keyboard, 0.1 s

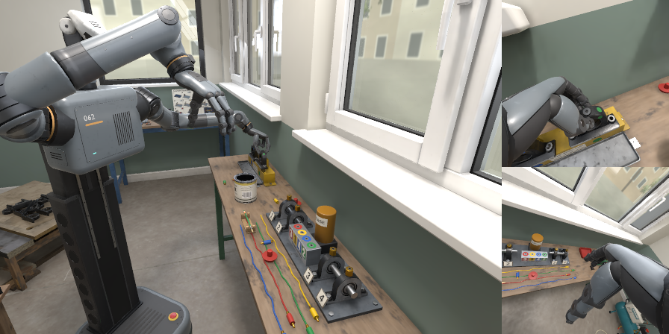R -105 172 704, 0 100 0, 89 0 -45, 96, tips 17 -13 122, 29 106 123, 6 107 125, -18 107 121. L 56 499 1437, 10 91 -40, -97 0 -25, 17, tips 16 -29 123, 25 -62 125, 6 -63 125, -14 -43 56. Base. Camera 651, -1 38 93, 100 1 0

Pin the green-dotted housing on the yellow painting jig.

L> f3 x15
